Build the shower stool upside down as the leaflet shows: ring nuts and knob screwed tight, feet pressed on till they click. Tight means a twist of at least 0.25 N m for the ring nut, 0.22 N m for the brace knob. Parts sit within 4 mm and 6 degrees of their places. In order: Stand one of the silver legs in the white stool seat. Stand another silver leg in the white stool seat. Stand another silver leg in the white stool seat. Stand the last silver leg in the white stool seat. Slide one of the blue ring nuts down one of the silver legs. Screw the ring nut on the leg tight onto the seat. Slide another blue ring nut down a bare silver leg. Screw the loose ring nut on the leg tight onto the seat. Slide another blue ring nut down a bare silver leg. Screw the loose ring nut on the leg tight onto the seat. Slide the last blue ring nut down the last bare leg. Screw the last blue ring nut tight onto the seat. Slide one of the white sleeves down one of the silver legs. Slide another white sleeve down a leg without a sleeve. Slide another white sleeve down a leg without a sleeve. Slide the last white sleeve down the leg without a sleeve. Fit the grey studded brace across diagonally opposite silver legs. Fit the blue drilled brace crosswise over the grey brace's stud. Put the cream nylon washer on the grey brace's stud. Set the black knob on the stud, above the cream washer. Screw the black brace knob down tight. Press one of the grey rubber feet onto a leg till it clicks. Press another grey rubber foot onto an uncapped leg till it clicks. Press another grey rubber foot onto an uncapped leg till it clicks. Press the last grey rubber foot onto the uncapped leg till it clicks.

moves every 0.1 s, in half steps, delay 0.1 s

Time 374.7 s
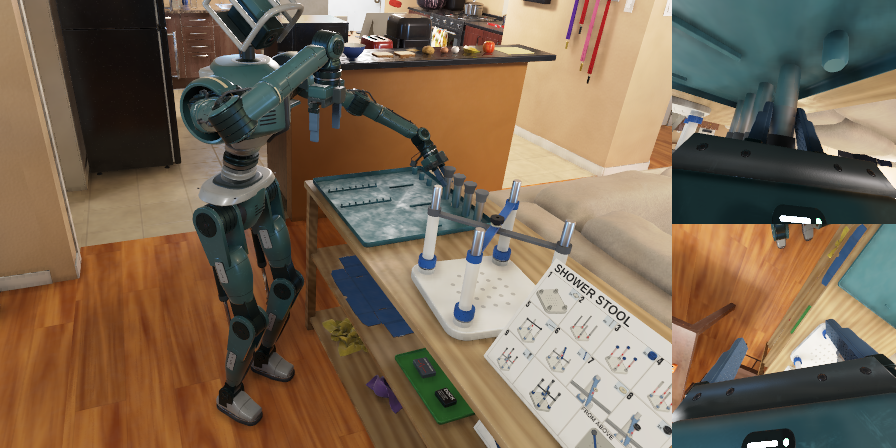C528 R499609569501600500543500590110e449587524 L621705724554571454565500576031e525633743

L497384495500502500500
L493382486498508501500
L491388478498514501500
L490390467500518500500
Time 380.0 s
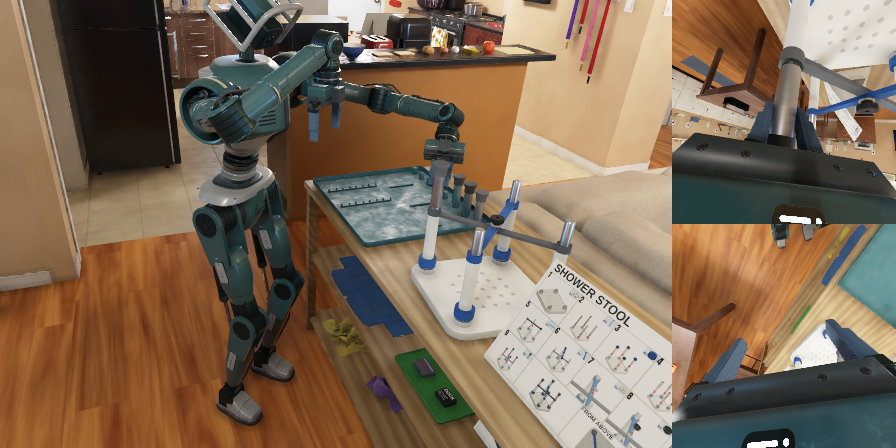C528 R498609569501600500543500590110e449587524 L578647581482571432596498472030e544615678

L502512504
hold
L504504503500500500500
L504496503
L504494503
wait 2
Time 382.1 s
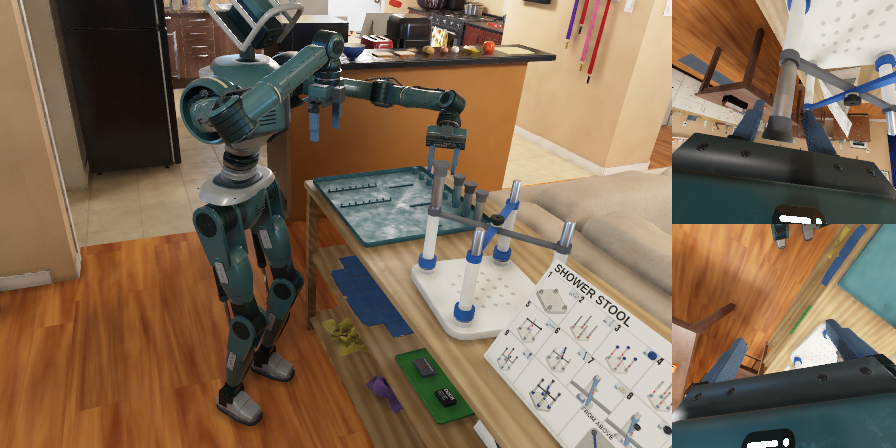C528 R499609569501600500543500590110e449587524 L581639590485571431597498477053e546612690

L468564539500460500500
L466570535501460502500
L469568536501462502500
L475566540500460500500
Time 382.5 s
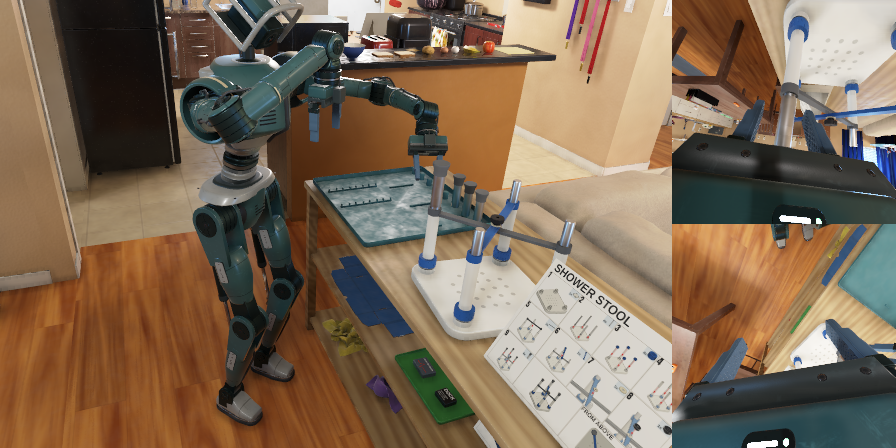C528 R499609569501600500543500590110e449587524 L574651599505571429600498505053e545616708

L484560544500460500500
L492556547498460501500
L503550550498460501500
L512544554500460500500
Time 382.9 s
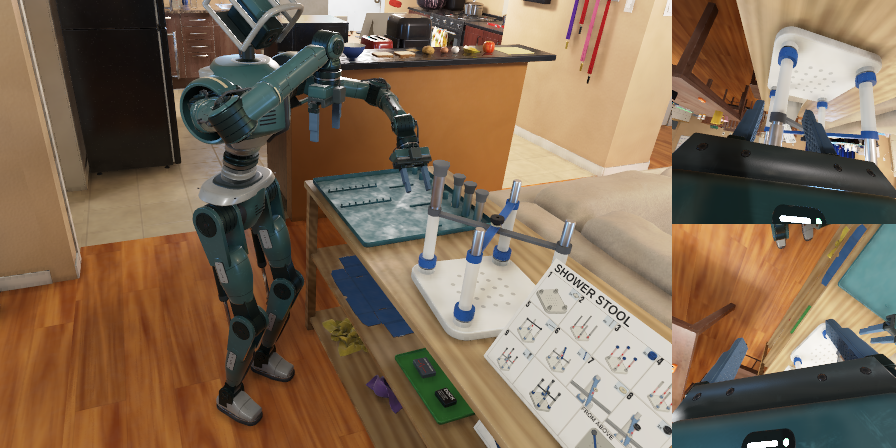C528 R499609569501600500543500590110e449587524 L571665609527570434593498536053e541621720

L521540559500458500500e484520531
L529536561500458500500
L538532566500460500500
L546528568500460500500
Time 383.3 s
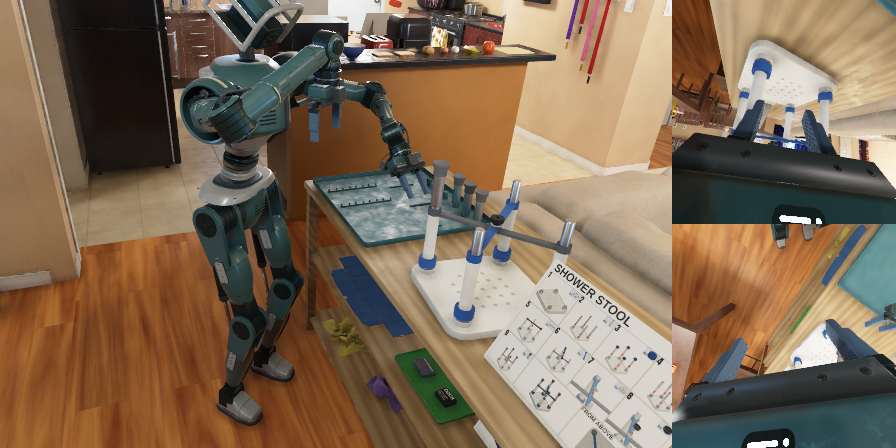C528 R499609569501600500543500590110e449587524 L574672620542570443581499558053e538624725

L552526570500460500500
L555524573500458500500
L554522576500460500500e489504519
L553522574500460500500e492500515
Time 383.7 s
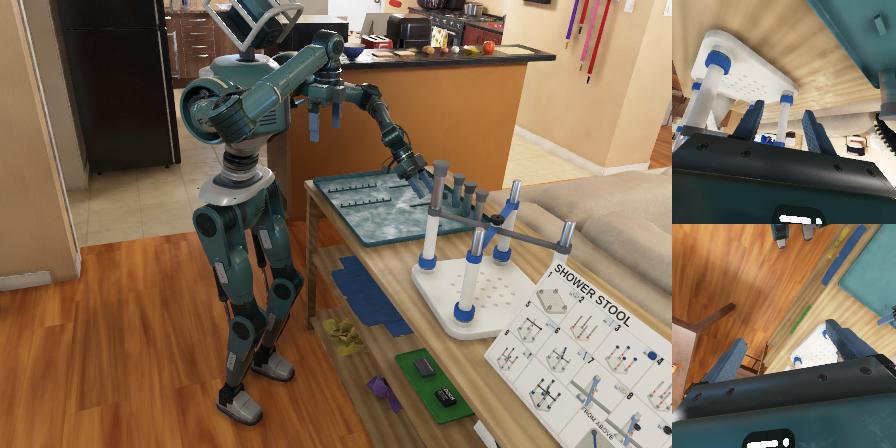C528 R499609569501600500543500590110e449587524 L585678634557570457561499579053e535627730

L554520576502460499500
L553522574502460499500
L552522575500460500500
L552522575500460500500
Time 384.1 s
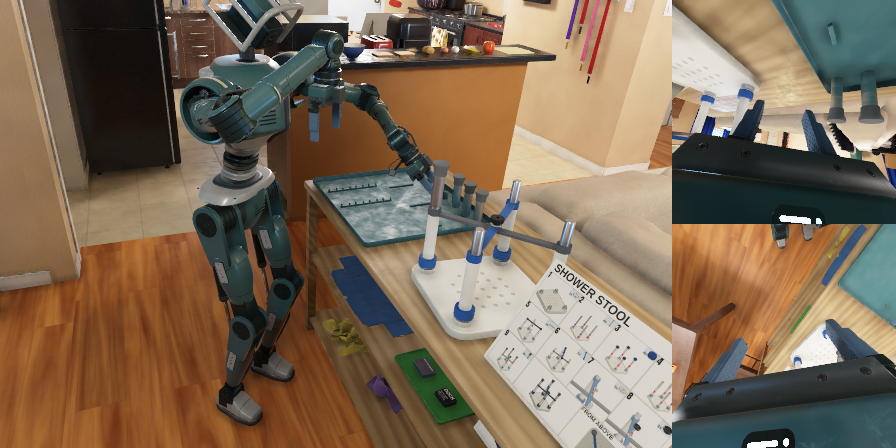C528 R499609569501600500543500590110e449587524 L596682650567570475536499593053e533628733

L552522575500460500500
L552522575500460500500
L552522575500460500500e505504488
L549520574500460500500
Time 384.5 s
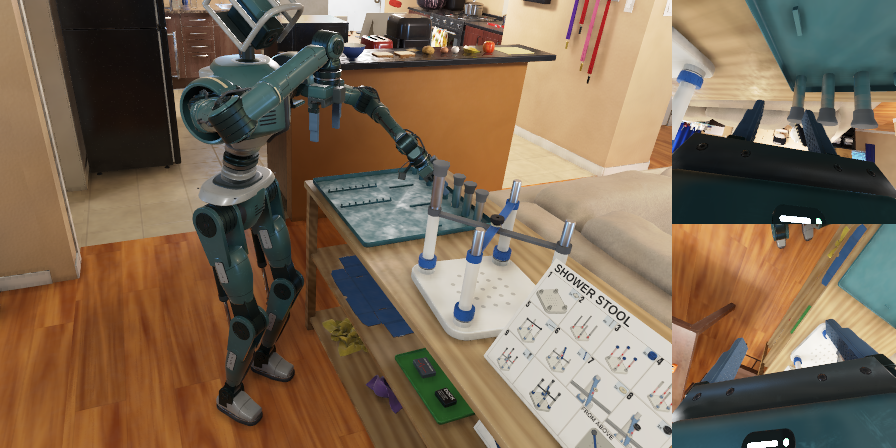C528 R499609569501600500543500590110e449587524 L607687666571570494509500600053e532630733

L549520574502460499500
L547522575502460499500
L544520569500462500500
L527512544500476500500
